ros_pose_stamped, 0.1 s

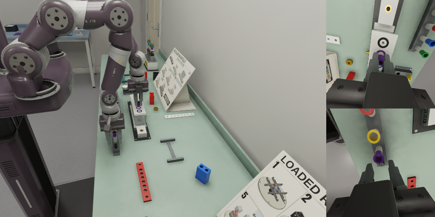R 283 -198 863, 0 0 -100, 99 -10 0, 36. L 433 -23 928, 0 0 -100, -99 10 0, 13. Base. Camera 241 -871 1436, 31 79 -53, 94 -34 4
right_pose: {position: {x: 0.2834, y: -0.1984, z: 0.8632}, orientation: {x: 0.743, y: 0.669, z: 0.002, w: 0.000}}
right_gripper: {position: 0.0358}
left_pose: {position: {x: 0.4325, y: -0.0232, z: 0.9278}, orientation: {x: 0.671, y: -0.742, z: 0.000, w: 0.000}}
left_gripper: {position: 0.0129}
base: {forward: 0.0000, left: 0.0000, turn_left: 0.000}

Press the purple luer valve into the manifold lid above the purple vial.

right_pose: {position: {x: 0.2834, y: -0.1983, z: 0.8632}, orientation: {x: 0.743, y: 0.669, z: 0.002, w: 0.000}}
left_pose: {position: {x: 0.4325, y: -0.0230, z: 0.9270}, orientation: {x: 0.671, y: -0.742, z: 0.001, w: 0.000}}
left_gripper: {position: 0.0000}
base: {forward: -0.0001, left: 0.0000, turn_left: 0.000}
